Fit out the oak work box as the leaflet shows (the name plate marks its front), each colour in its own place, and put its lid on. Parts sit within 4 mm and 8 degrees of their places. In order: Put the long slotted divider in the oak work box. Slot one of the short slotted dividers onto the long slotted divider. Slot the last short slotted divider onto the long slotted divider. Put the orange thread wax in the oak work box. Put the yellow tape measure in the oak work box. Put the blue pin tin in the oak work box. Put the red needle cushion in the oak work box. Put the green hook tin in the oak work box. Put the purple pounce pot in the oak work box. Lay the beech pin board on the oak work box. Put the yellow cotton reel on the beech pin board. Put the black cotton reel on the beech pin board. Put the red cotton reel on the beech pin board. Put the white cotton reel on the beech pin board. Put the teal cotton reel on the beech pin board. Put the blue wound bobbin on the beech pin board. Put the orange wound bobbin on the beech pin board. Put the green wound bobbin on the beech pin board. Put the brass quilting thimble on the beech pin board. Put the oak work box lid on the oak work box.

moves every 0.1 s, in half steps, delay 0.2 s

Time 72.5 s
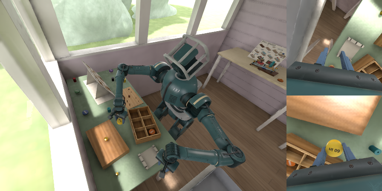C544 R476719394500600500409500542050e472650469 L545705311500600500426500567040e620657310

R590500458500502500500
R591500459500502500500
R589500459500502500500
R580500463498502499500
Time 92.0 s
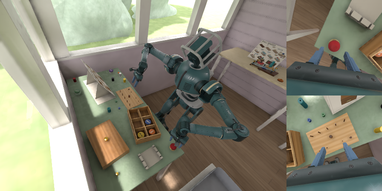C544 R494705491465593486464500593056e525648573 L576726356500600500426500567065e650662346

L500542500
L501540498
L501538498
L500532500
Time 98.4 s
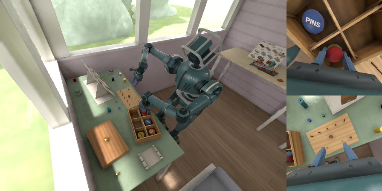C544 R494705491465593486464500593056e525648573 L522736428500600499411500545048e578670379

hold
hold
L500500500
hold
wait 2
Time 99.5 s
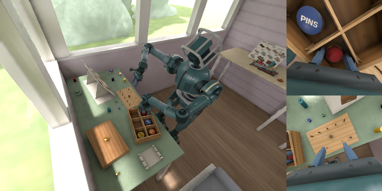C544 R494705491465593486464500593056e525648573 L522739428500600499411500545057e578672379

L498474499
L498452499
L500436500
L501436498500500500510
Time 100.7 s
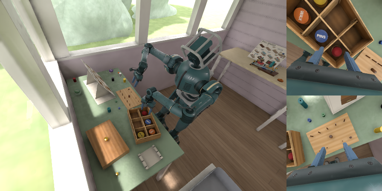C544 R494705491465593486464500593056e525648573 L524717417486599490425496566066e584659369

L510486439486530515500
L509486441486530515500
L511484442485530517500
L510484443486530515500
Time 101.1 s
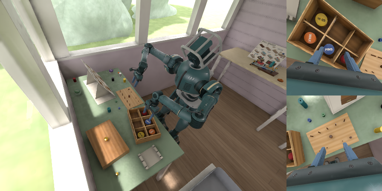C544 R494705491465593486464500593056e525648573 L526715405473595486441496580066e593657362

L510486448487526514500
L508490458488522512500
L505492471493516508500
L503496483495508504500
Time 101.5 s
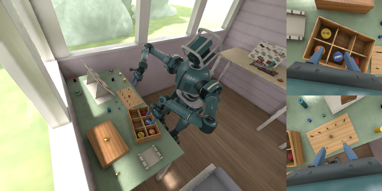C544 R494705491465593486464500593056e525648573 L528711393459590484460499592066e605656354

L500498493
L499500497500500500500
hold
hold
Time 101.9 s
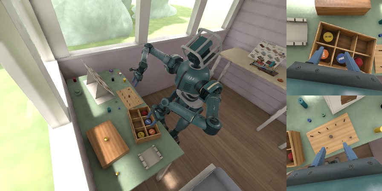C544 R494705491465593486464500593056e525648573 L529710390456588484465500594066e610656351

hold
hold
hold
L501500503
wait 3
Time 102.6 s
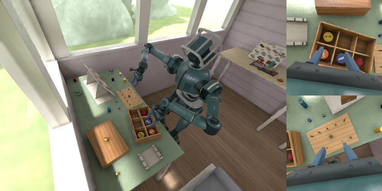C544 R494705491465593486464500593056e525648573 L529710390456588484465500594066e610656351

B500500499
B501500493
B503500485
B505500475
B506500466
B507500458
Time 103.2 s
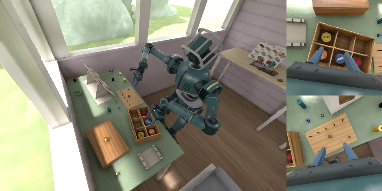C544 R493705494465593487467500594056e529648576 L525710393455588485468500595066e604656351

L500500500 B509500451
B510501445
B511501438
B512500432
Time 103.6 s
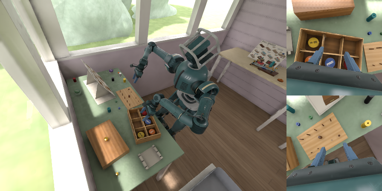C544 R494705508464593491478500598056e537648584 L513710403454588490479500598066e588656353

B513499428
B514500425
B514500423
B514500421
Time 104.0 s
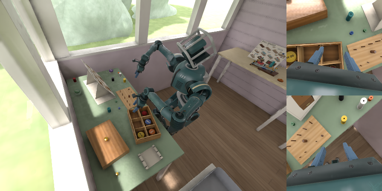C544 R498705531463593499498500600056e556648597 L495711425453588500500500600066e559656360

B514500421
B514500421
B514500423
B514500426
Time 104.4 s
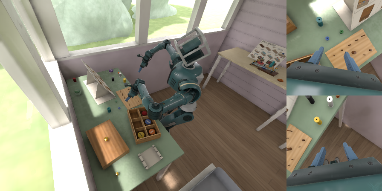C544 R509705557464593508523501597056e581648607 L481711454455588511524500597066e526656376

B513500430
B512500435
B510500440
B509500446
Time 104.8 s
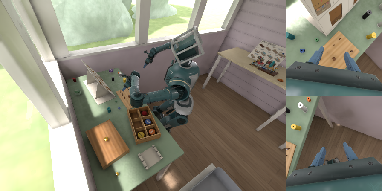C544 R526705581467593517547501588056e611648610 L473711488459588522548500588066e495656404

B508500453
B507500462
B506500470
B504500478
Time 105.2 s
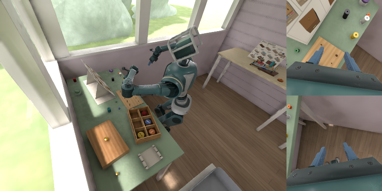C544 R539705592470593522559501581056e625648609 L473711508463588528560500580066e484656418

B502500487
hold
hold
L496504479499498498500
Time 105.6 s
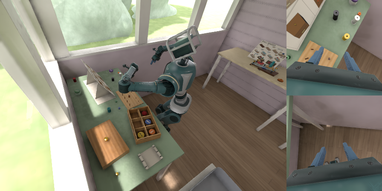C544 R546705597471593524565501576056e633648608 L474711518465588531566500575066e479656427

L494508455497496495500
L490512429495492491500
L486516411492490491500
L483518398491490489500
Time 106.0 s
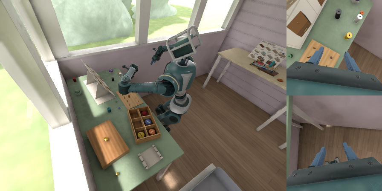C544 R546705596471593524565500576056e633648608 L473711513466589529565500576066e479656423

L483518395490490487500
L482518397491490489500e536498417
L477518397492490491500e540500420
L471516398495490491500e547502427
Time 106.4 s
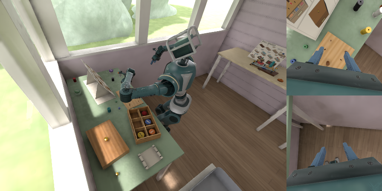C544 R546705596471593524565500576056e633648608 L469715488472594520558500582066e487657400

L464516402495490491500
L453516407495490496500
L443516413497490499500
L432514419499490503500
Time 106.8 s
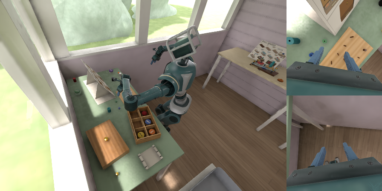C544 R546705596471593524565500576056e633648608 L464719469477596515552499585066e494658388

L427512425501492506500
L420510434505494509500
L413506441508496514500
L407506447509500518500
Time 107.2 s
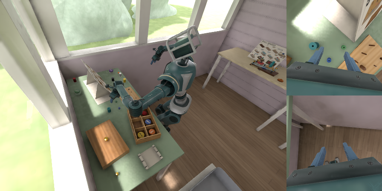C544 R546705596471593524565500576056e633648608 L447722449474596514546500589066e503659378

L402504454511502522500
L400500462513504525500
L396498467514506527500
L396498472515508528500
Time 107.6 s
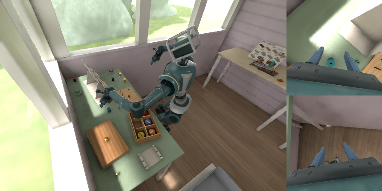C544 R546705596471593524565500576056e633648608 L429724438463591520546499589066e504660378

L397498476515510528500e477504523
L404498476514508527500
L418496480513506525500
L441498484509504518500
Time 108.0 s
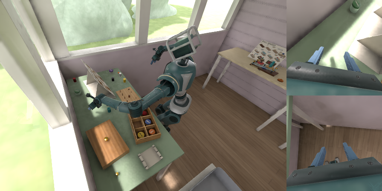C544 R546705596471593524565500576056e633648608 L406724431448579532551499586066e500661381

L463498492505502511500
L481498500503502505500
hold
hold
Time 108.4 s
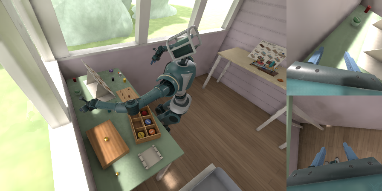C544 R546705596471593524565500576056e633648608 L392723428439569540555500584066e495665387

L501502502
hold
hold
hold
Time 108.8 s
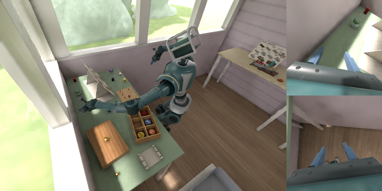C544 R546705596471593524565500576056e633648608 L392723428439568540555500584066e495665387

hold
hold
L499498503
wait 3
B504500496
B516501487
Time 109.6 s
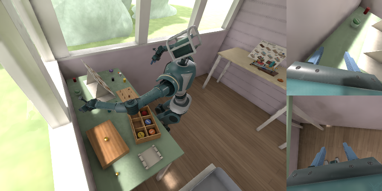C544 R546705596471593524565500576056e633648608 L392723428439568540555500584066e495665387

B531502475
B544503465
B552503459
B553503459
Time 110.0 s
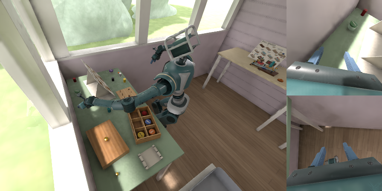C544 R545705601472593525568500574056e632648609 L384722439441568543558500581066e486665394

B547503463
B536502471
B521501482
hold
